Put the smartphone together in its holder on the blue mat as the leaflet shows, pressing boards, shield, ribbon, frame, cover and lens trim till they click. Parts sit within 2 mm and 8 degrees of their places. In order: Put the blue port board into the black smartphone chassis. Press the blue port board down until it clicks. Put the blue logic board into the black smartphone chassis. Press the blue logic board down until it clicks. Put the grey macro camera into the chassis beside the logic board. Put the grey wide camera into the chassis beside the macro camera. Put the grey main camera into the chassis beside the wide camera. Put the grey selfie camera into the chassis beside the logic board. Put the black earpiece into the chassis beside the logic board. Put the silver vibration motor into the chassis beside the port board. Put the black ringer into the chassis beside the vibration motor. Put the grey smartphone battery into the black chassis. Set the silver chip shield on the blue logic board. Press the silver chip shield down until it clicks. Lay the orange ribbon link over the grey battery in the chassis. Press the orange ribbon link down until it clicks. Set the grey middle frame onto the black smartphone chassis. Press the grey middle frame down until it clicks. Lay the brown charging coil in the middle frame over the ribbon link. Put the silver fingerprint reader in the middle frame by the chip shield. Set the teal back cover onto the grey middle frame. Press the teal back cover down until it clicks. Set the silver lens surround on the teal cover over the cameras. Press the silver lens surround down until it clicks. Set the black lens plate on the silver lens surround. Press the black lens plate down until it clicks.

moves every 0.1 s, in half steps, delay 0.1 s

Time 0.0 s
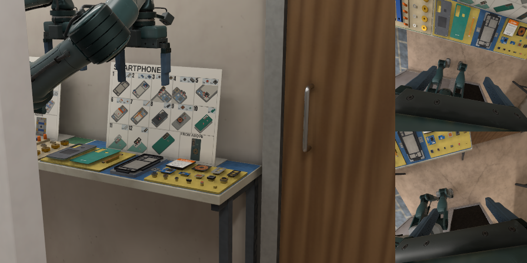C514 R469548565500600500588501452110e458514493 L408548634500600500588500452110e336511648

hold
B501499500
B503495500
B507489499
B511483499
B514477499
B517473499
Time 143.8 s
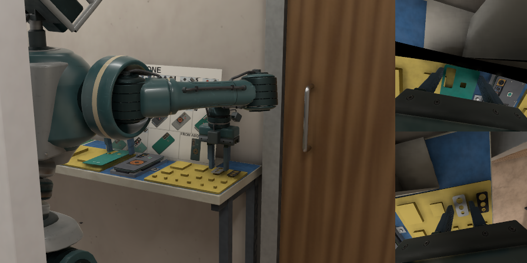C514 R516624634500600500589500454036e536553563 L437624682509599504587494451080e358557671

L496484504
L486470509501500501500
L472466513
L463488517502500504500
L457514521502498504500
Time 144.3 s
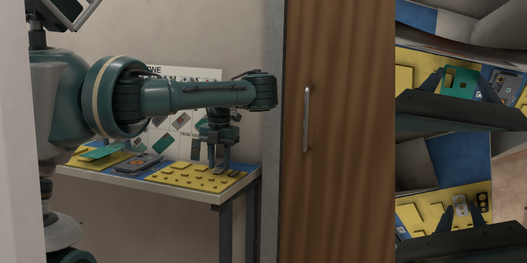C514 R516624634500600500589500454036e536553563 L433619684509599505587495451080e355554671

L463524517502500504500
L471516514502500504500
L481512509
L488510508
L493510505501500501500
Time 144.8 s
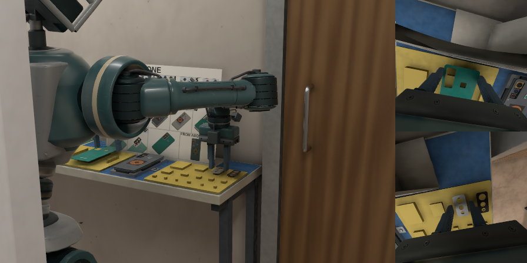C514 R516624634500600500589500454036e536553563 L426623688506600507587498451080e350555670

L494506503
L497506500
hold
hold
hold
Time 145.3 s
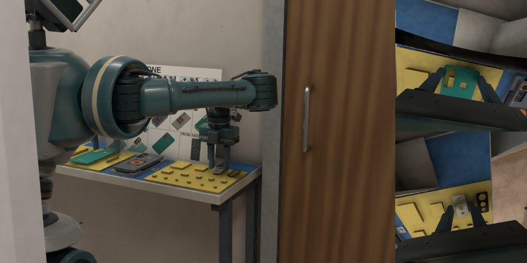C514 R516624634500600500589500454036e536553563 L425625689505600507587499451080e349556670

hold
hold
hold
L500500500
L500502500500500500504
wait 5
L499494499
L497484494500500500505
L491468483497500500500
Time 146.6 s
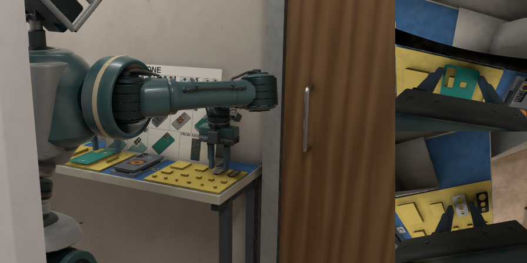C514 R516624634500600500589500454036e536553563 L425625688505600507587499451084e349556670

L483460471494500503500
L477478460493500505500
L476506454493500505500
L478520459493500505500
L483516468494500503500e491500498
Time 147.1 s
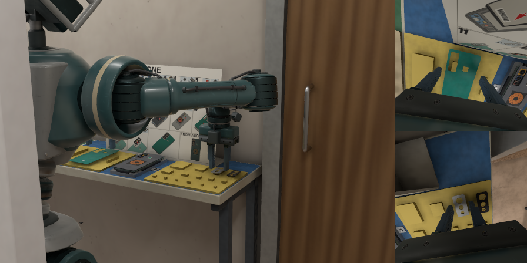C514 R516624634500600500589500454036e536553563 L420619681503600503587499451089e345554669

L488510478496500502500
L492508485
L494510489497500503500
L497508494
L499506499
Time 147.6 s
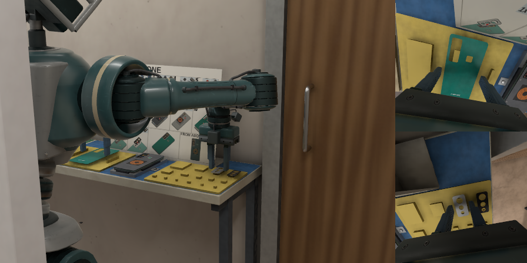C514 R516624634500600500589500454036e536553563 L417622675500600500587500451089e343554669

hold
hold
L500500500
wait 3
L500504500500500500497
L500510500
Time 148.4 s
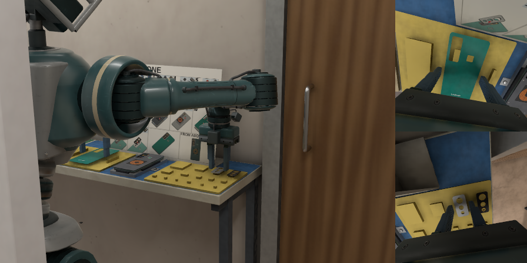C514 R516624634500600500589500454036e536553563 L417623675500600500587500451089e343554669

L500510500500500500497
hold
hold
L500500500500500500497
hold
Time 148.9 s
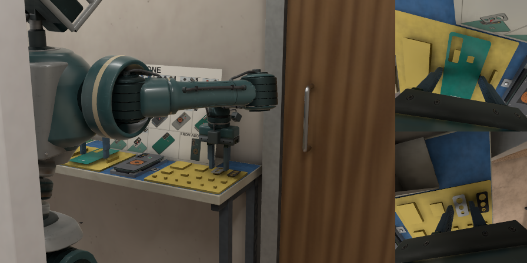C514 R516624634500600500589500454036e536553563 L417625675500600500587500451085e343555669

L500500500500500500497
hold
L500500500500500500497
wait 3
L501494499
L507486495
L523472486
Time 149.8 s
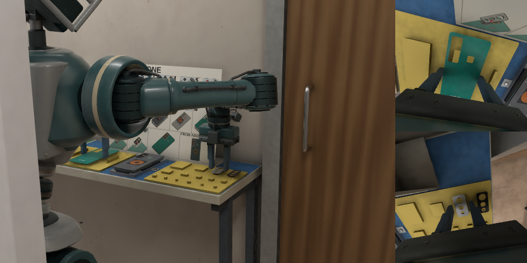C514 R516624634500600500589500454036e536553563 L417625675500600500587500451080e343555669

L544466475
L568476464
L584492455
L592500449
L592500449e598498502
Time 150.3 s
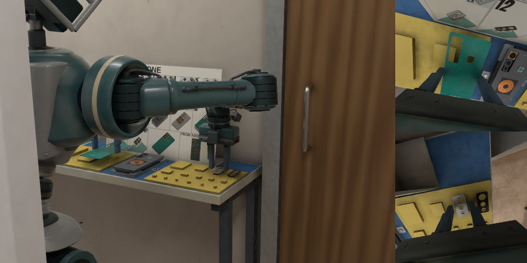C514 R516624634500600500589500454036e536553563 L427619669500600500587500451080e355553671

L583500453
L572500460
L556506467
L544508475
L530510484
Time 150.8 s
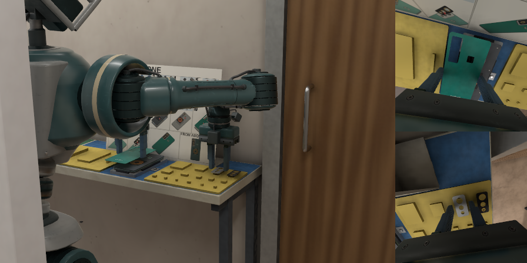C514 R516624634500600500589500454036e536553563 L449619657499600500587500451080e377554670

L521510489
L511510494
L508508497
L504506498
hold
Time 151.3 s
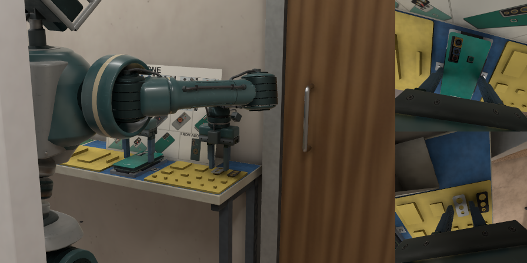C514 R516624634500600500589500454036e536553563 L455622653500600500587500451080e382556669

hold
L500500500
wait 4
L500502500500500500504
hold
hold
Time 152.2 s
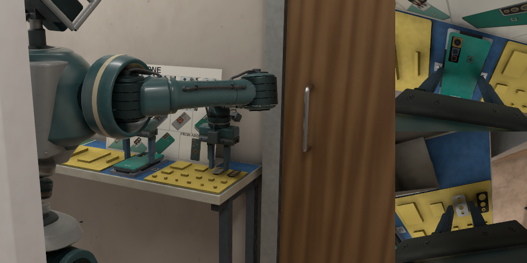C514 R516624634500600500589500454036e536553563 L455622653500600500587500451084e383556669

hold
hold
hold
L500494500
L500488500500500500469
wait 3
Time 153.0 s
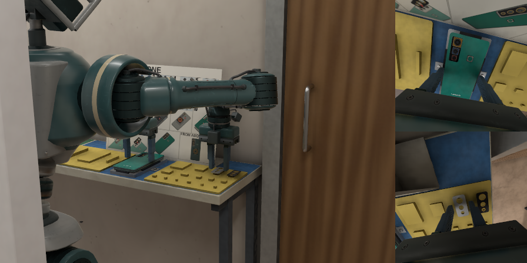C514 R516624634500600500589500454036e536553563 L455621653500600500587500451074e382555669

hold
hold
hold
L500502500
hold
L500502500
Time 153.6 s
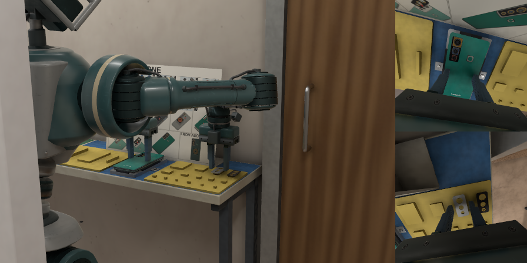C514 R516624634500600500589500454036e536553563 L455621653500600500587500451053e382555669

L500502500
L500508500
L500512500
L500516500
L500522500
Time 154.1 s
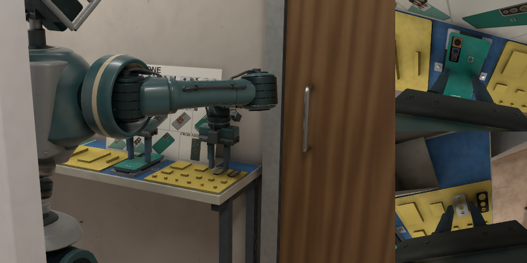C514 R516624634500600500589500454036e536553563 L455622653500600500587500451053e383556669

L500526500
L500528500
hold
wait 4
R503502503500500500497 L500518500
L500508500
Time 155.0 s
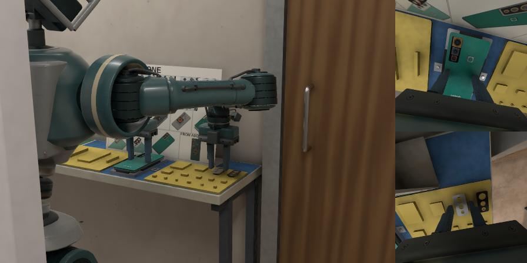C514 R516624634500600501589500454036e536553563 L455622653500600500587500451053e383556669

R503506503 L500498500
R501506501 L496488502500500500508
R500506500 L476480508
R499502499500500500497 L453480517
R499502501 L429488525
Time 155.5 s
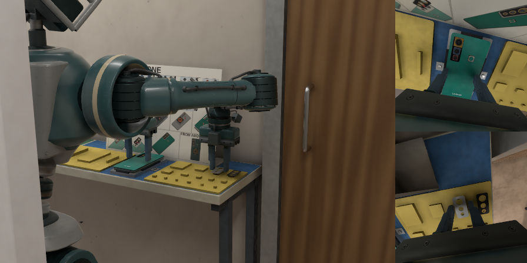C514 R516625634500600501589500454033e536553563 L454620654500600500587500451061e381555669

R499502501500500500497 L414494530
L405490533
R500500500500500500497 L404484535
L405478533
L405478533
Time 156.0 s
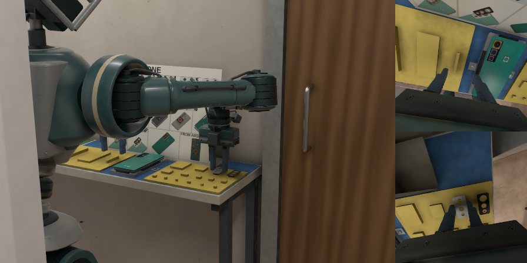C514 R516625635500600501589500454028e536553564 L434617660500600500587500451061e358553671

L405478533
L407480532
Re500502500 L417482530e419486470
L429484525
L449488518
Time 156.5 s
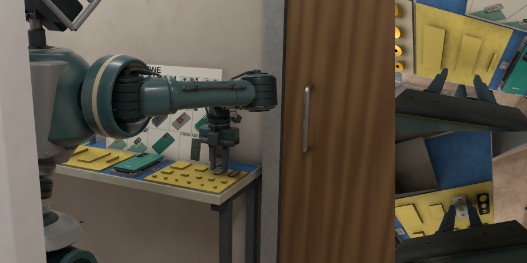C514 R516625635500600501589500454028e536553564 L408612670500600500587500451061e333550665

L465492512
L481496507
L490498505
hold
hold
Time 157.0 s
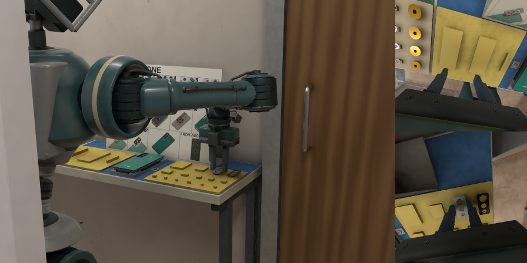C514 R516625635500600501589500454028e536554563 L400609673500600500587500451061e325549661

hold
R497494500
R493486502
R477474514
R455468526
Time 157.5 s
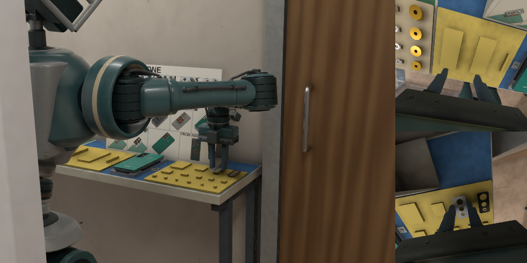C514 R515624635500600501589500454028e536553564 L399609673500600500587500451061e325549661

R431476540500502500500
R415492550
R407500556
R405502554500502500500
R406500553
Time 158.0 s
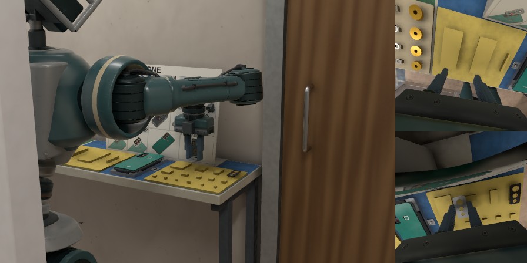C514 R498620645500600500588500453028e529552578 L399609673500600500587500451061e325549662

R406500553500502500500
R407500556500502500500
R407500556
R415500550
R424500542500502500500
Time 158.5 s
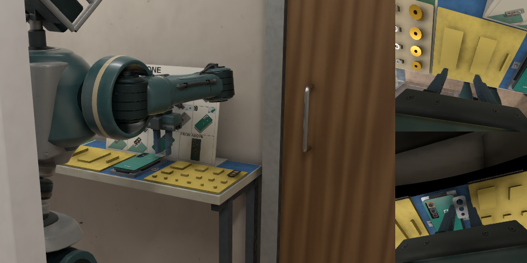C514 R471620661500600500587500451028e513554596 L399609673500600500587500451061e325549662

R441504533
R456506525
R470508519503500500500
R479508514
R488508508
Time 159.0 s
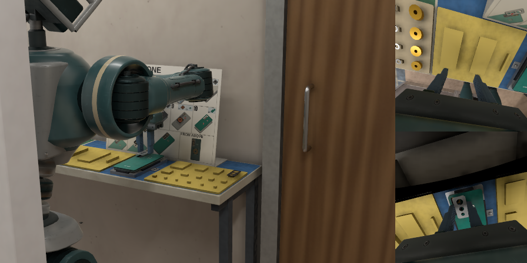C514 R458621668500600500587500451028e500555605 L399609673500600500587500451061e325549662

R493508505
R497506503
R499504501
hold
hold
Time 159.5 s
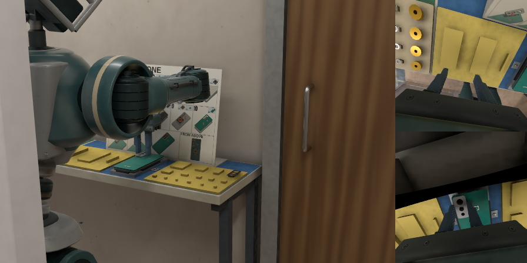C514 R457622669500600500587500451028e498556606 L399609673500600500587500451061e325549662

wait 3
R501502501
R501504501500500500504
hold
R500502500
hold
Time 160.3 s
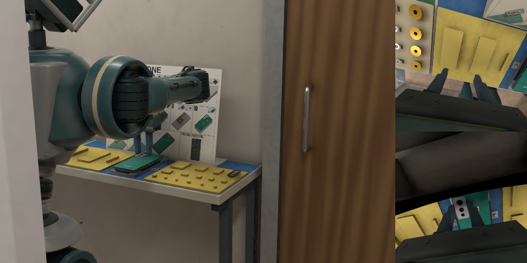C514 R457623669500600500587500451032e497557606 L399609673500600500587500451061e325549662

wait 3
R500494500
R500488500500500500476
R499490499
hold
R500500497
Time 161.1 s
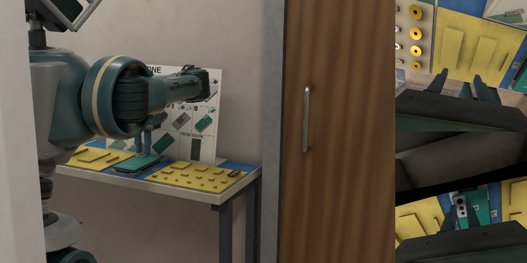C514 R457622669500600501587500451023e498556606 L399609673500600500587500451061e325549662

R500502497
hold
R499504499
R500508500
R500512500
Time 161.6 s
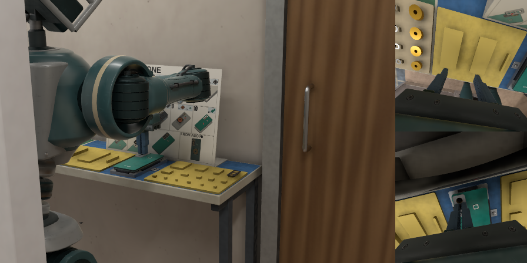C514 R456622668500600500587500451005e498556606 L399609673500600500587500451061e325549662

R500514500
R500518500
R500522500
R500524500
hold
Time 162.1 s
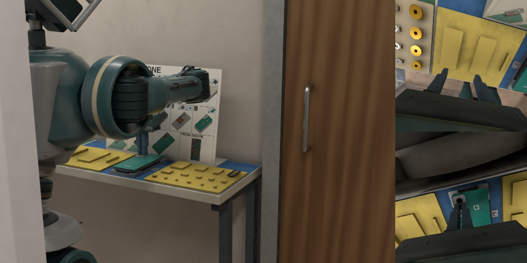C514 R456623668500600501587500451005e498557606 L399609673500600500587500451061e325549662

hold
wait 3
R501514499
R501506499
R501496499
R504488498500500500528
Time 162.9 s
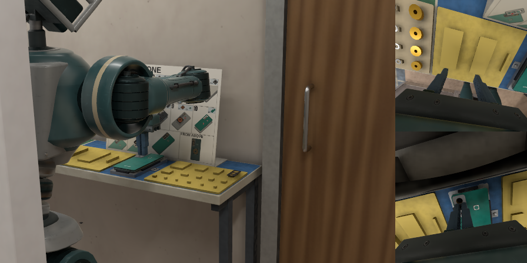C514 R456623668500600500587500451005e498556606 L399610673500600500587500451061e325549662

R523484486
R547486472e547482475
R573492458
R588496450
R595500446
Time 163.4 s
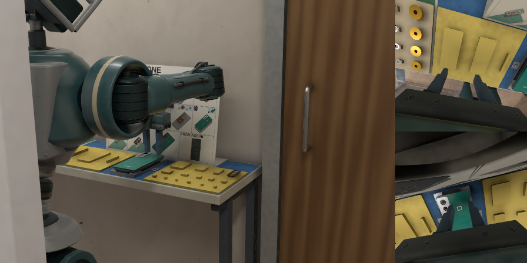C514 R467620662500600501587500451033e507553601 L399609673500600500587500451061e325549662

R596500444
R596500444
R596500444497498500500
R596502444
R596502444500498500500
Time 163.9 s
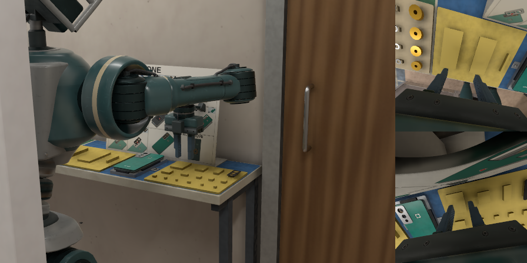C514 R490620649500600501587500451033e525552583 L399609673500600500587500451061e325549661

R596500444
R595500446
R585506450e527494438
R574510457
R559512467
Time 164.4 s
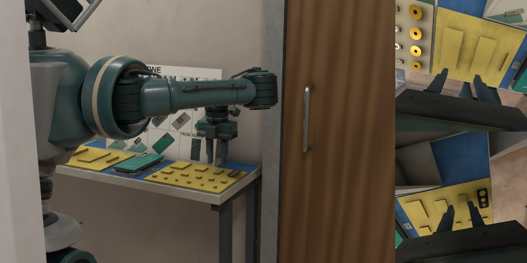C514 R516621633500600501588501452033e536552563 L400609673500600500587500451061e325549662

R545512474
R532512483
R522510488
R512510492
R507508495
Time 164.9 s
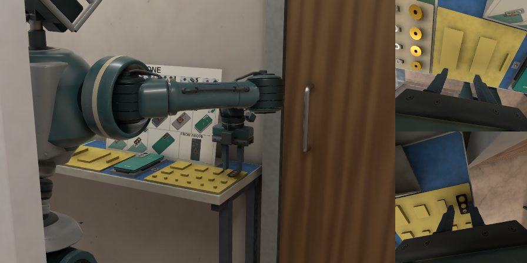C514 R526623628500600501588500452033e538553555 L399609673500600500587500451061e325549662

R504506498500498500500
hold
hold
R500500500
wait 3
R500504500500500500497
R500510500
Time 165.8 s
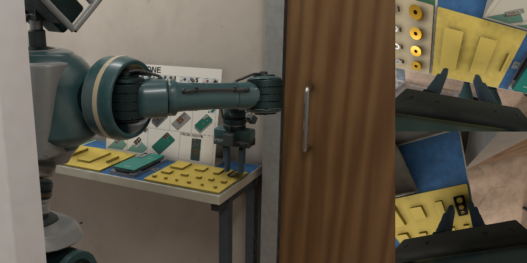C514 R527624628500600501588500453032e538553555 L399609673500600500587500451061e325549662

R500510500
hold
hold
R500500500500500500497
hold
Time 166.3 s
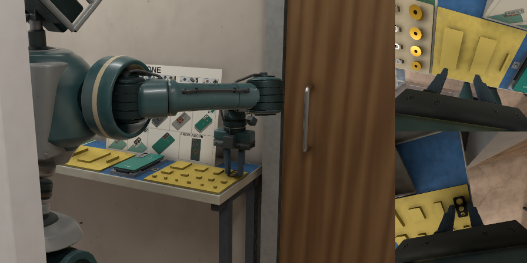C514 R527626628500600501588500453027e538554555 L399609673500600500587500451061e325549662

R500500500500500500497
hold
R500500500500500500497
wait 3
R497494500
R493486505
R477472514
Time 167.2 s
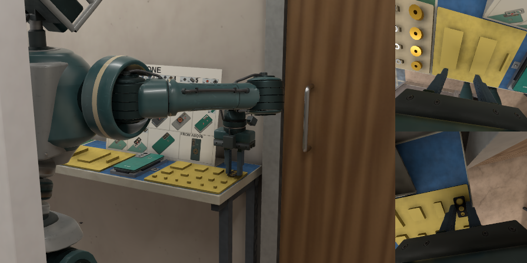C514 R527626628500600501588500453025e538554555 L399609673500600500587500451061e325549662

R455466526
R430474542
R413490551499502499500
R405500554
R404502556e464498578
